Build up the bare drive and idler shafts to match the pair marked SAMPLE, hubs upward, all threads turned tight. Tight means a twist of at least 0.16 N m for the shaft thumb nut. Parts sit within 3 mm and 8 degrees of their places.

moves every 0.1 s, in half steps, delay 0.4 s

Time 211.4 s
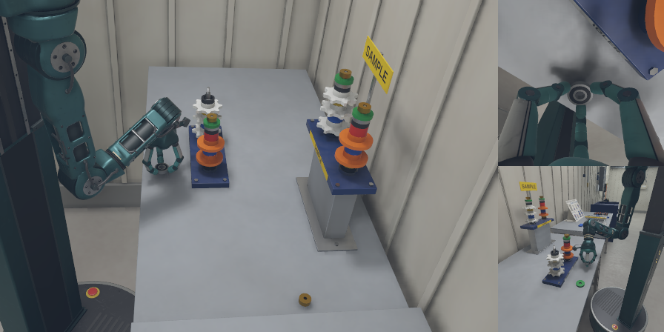C539 R460741548500600500528500404037t500472652i522513652m477513652e423707488

R537420559500506500500
R539422558500506500500m507496498
R542422559501506502500t500505499
R544422558503508501500
R547426560502508499500
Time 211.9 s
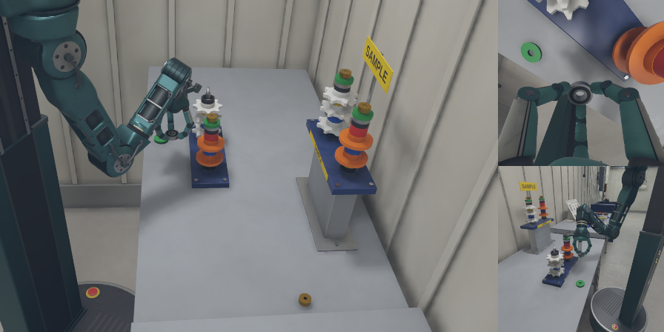C539 R468717563500600499523499403037t500472652i522513652m477513652e439700507

R549434564500508500500
R550452565500508500500
R549474564502508499500
R538498549501506497500
R527510533501504497500
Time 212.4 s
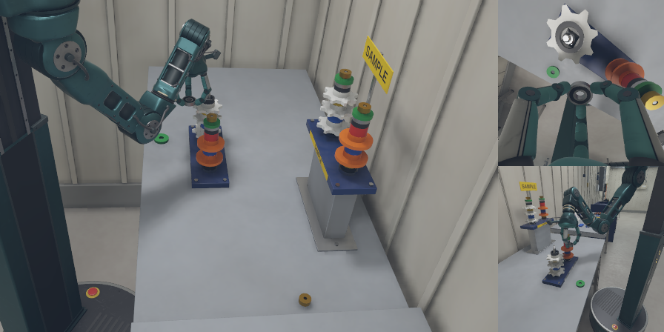C539 R480698579499600499516500401037t500472652i522513652m477513652e453685525

R512510516
hold
R500502500
hold
hold
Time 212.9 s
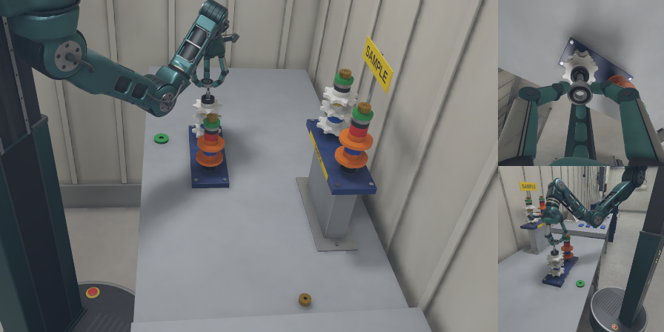C539 R489696591499600499511499401037t500472652i522513652m477513652e458676532

R502508499502500499500
R503516498t500505498i494496498
R501520497
R499520498
R500522500
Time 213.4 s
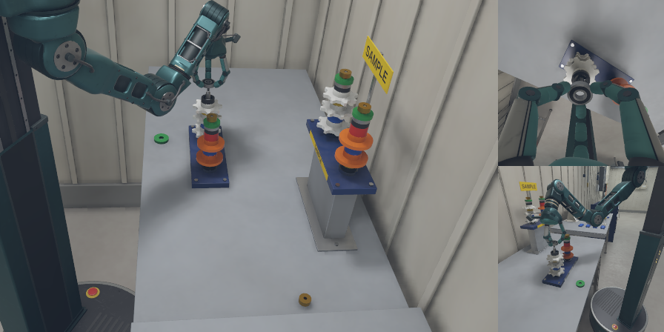C539 R489696591500600500511500401037t500472652i522513652m477513652e457677531

R500524500
R500522500
R500522500
R500520500
R500518500
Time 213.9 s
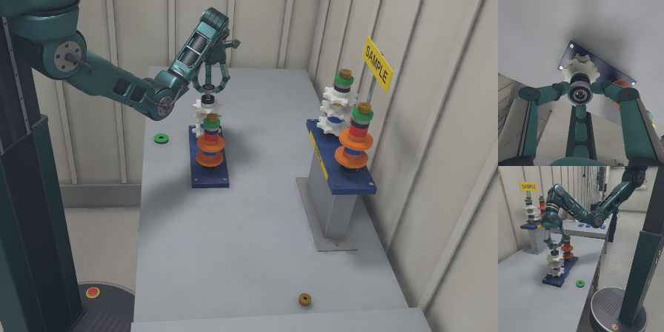C539 R490702591500600500511500401037t500472652i522513652m477513652e456679529

hold
hold
hold
R500502500t500502500i497498499m503498499
Rt500501500i499500500m501500500
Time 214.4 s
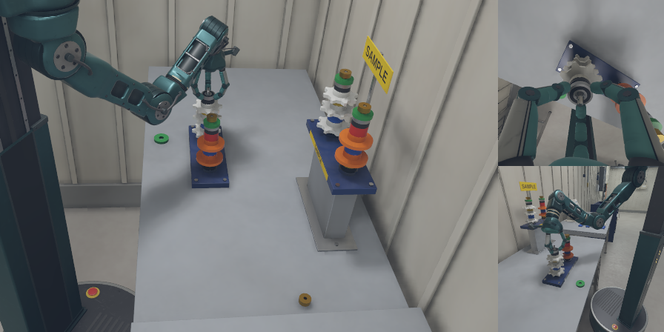C539 R490707590500600500511500401037t500472652i522513652m477513652e455681528

Rt500499500i501500500m499501500
R500500500t500498500i502501500m498501500
Rt500498500i502501500m498501500
R500494500t500497500i503502500m498501500
R499478498t500492500i509505500m492505500
R493462497t500486500i513507500m488507500
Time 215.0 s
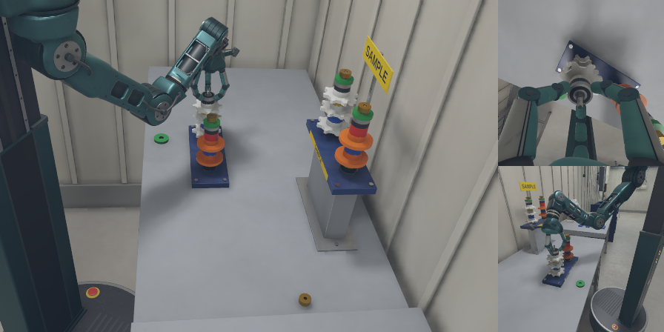C539 R490707590500600500511500401040t500471652i523514652m476514653e455681528

R474460488i512507500m488507500
R450474478
R425504472
R411532471500498500500
R410558481498496501500
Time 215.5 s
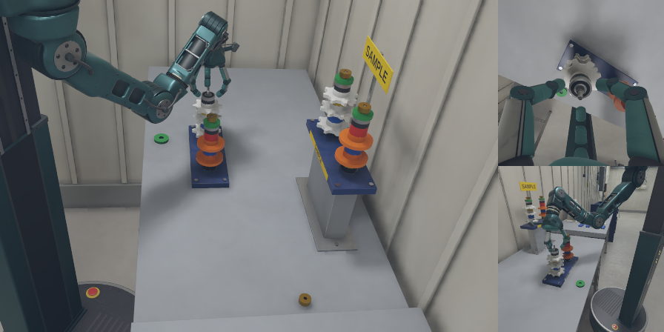C539 R487701589500600500511500401066t500458652i535520653m465520653e455680529

R418576495498496501500
R431588509499494503500
R442594516501494502500
R452596521500492500500
R459594522500492500500
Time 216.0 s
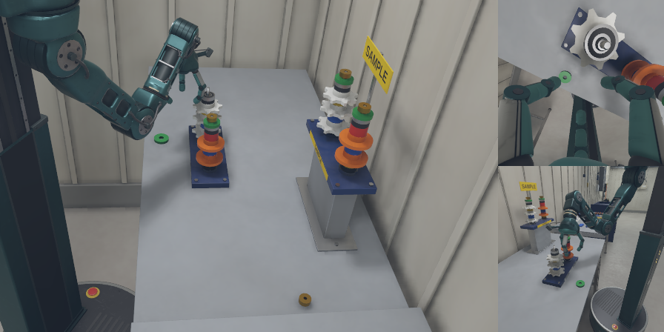C539 R466711584500600500513500401073t500455652i538522653m461522653e441693522

R469576518
R480550514502496499500
R491524508
hold
hold
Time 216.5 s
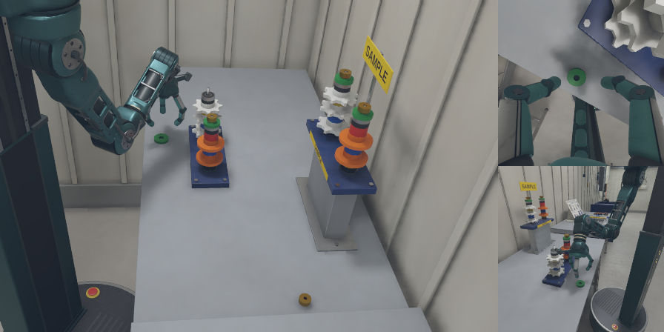C539 R454734589500600499519499402073t500455652i538522653m461522653e432698516

hold
hold
R502514499t500503500i497499500m503499500
R502530499t500505500i496497500m504497500
R501546497
R501552497t500505500i495497500m505497500
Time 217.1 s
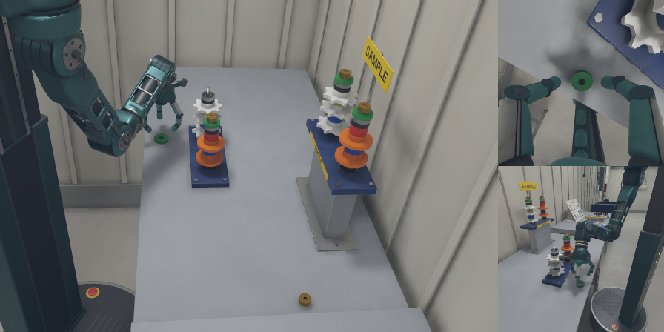C539 R453738590500600500520500402073t500455652i538522653m461522653e431699515

R500546496t500505500i495497500m505497500
R499530498501502502500t500505500m505497500
R500514500t500505500i495497500m505497500
R500504500500500500500t500505500i496497500m505497500
Rt500505500m505497500
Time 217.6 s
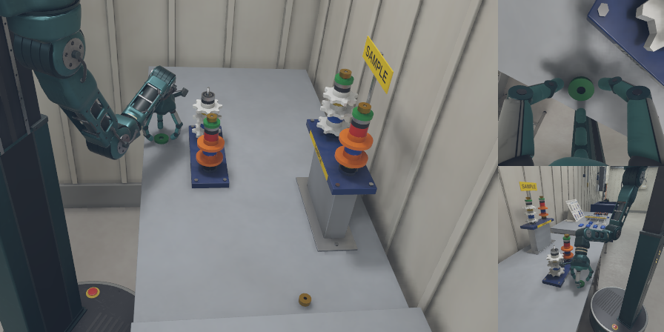C539 R453748590500600500520500402060t500462652i533519653m467519653e430700513

Rt500505500i496497500m505497500
Rt500505500i496498500m505497500
Rt500505500i496498500
Rt500501499i498499499m502499499
Rt500505498i493496497m507496497
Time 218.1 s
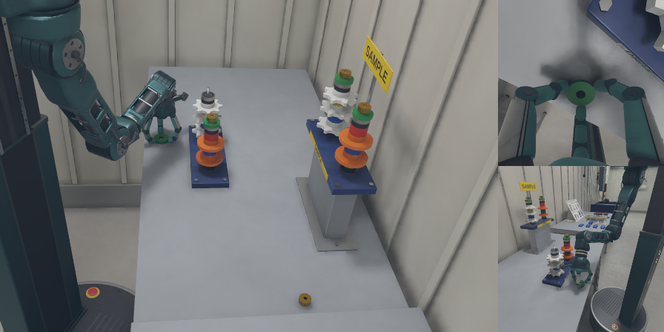C539 R453750590500600500520500402046t500470652i528516652m473516653e430700513

Rt500509496i488493495m512493495
Rt500510497i487493496m513492495
R500500500t500509497i489494496m512493496
R500486500t500508498i490494497m510494497
R502466499t500507498i491495497
R506436499i492495497m509495497
R514412496500502500500t500506498
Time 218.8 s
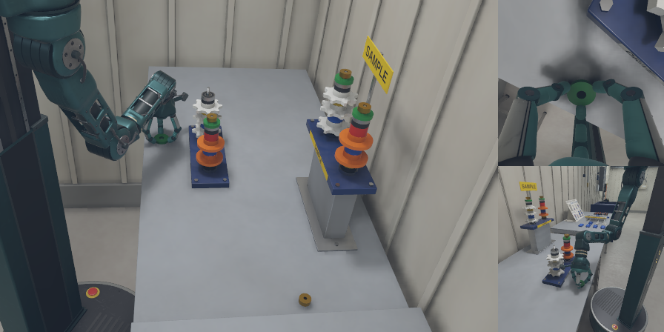C539 R453750590500600500520500402042t500472652i526515652m475515652e430700513

R525398495500504500500m508495497
R532396495498504501500i493496498
R541398494498504501500
R549400496498506501500
R555404498
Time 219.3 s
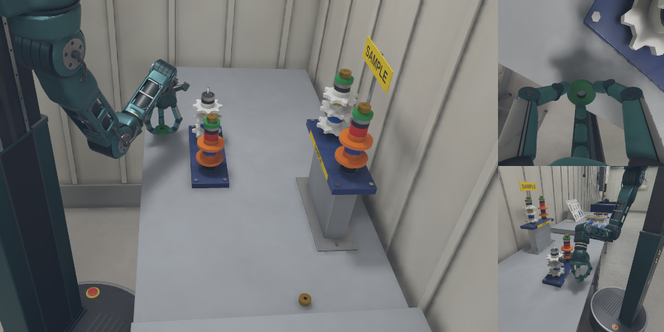C539 R455735589500600500519501402042t500471652i526515652m475515652e433698516

R558406500500504500500
R567410502500504500500m507496497
R570418505
R574442507497504499500
R571470509
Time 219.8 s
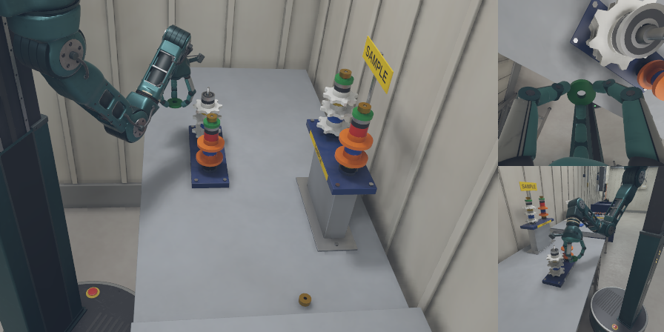C539 R467709588499600500515500401042t500471652i526515652m475515652e444689526

R559498509500502500500
R542514508502502499500
R520514502
R504506500
hold
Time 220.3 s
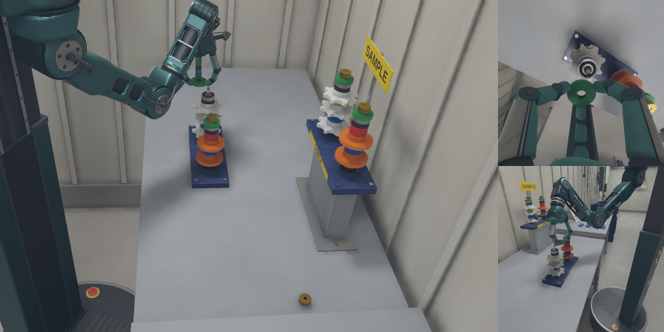C539 R485694590499600499512499401042t500471652i526515652m475515652e457676532

hold
hold
hold
R499508503
R498514504
